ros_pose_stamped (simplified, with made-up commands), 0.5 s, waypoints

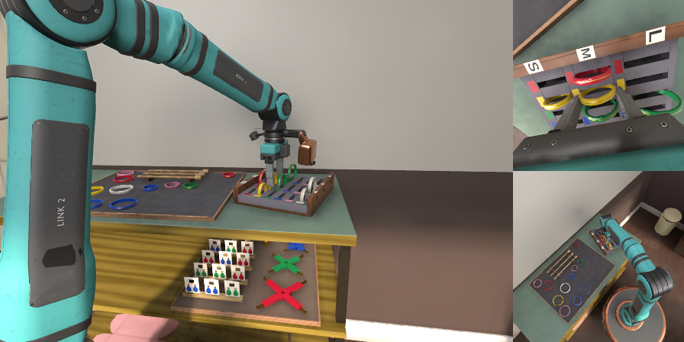R 496 -464 49, 0 0 -100, 81 -59 0, 61. Camera -340 -292 314, 95 -13 -27, -14 -99 -3
pose: {position: {x: 0.4958, y: -0.4644, z: 0.0491}, orientation: {x: -0.890, y: -0.455, z: 0.000, w: 0.000}}
gripper: {position: 0.0610}

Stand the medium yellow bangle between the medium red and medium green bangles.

pose: {position: {x: 0.4958, y: -0.4647, z: 0.0487}, orientation: {x: -0.890, y: -0.456, z: 0.000, w: 0.000}}
gripper: {position: 0.0680}
